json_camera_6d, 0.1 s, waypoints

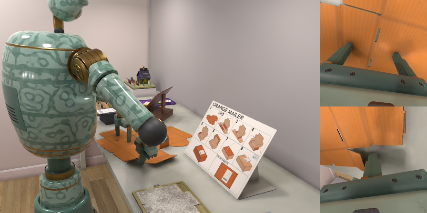R -84 253 1322, -24 81 53, 61 55 -57, 0. L -204 168 1604, -3 95 30, 65 24 -72, 100. Base. Camera 1456, 3 -95 -30
{"right": {"position": [-0.084, 0.253, 1.322], "rotation": [0.755, -0.185, 0.629, 0.609, 0.553, -0.569], "gripper": 0.000}, "left": {"position": [-0.204, 0.168, 1.604], "rotation": [0.756, -0.176, 0.631, 0.655, 0.240, -0.717], "gripper": 0.100}, "base": [0.000, 0.000, 0.000]}

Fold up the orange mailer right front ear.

{"right": {"position": [-0.104, 0.237, 1.338], "rotation": [0.756, -0.187, 0.627, 0.609, 0.550, -0.571], "gripper": 0.000}, "left": {"position": [-0.205, 0.178, 1.607], "rotation": [0.755, -0.172, 0.632, 0.655, 0.236, -0.718], "gripper": 0.100}, "base": [0.000, 0.000, 0.000]}
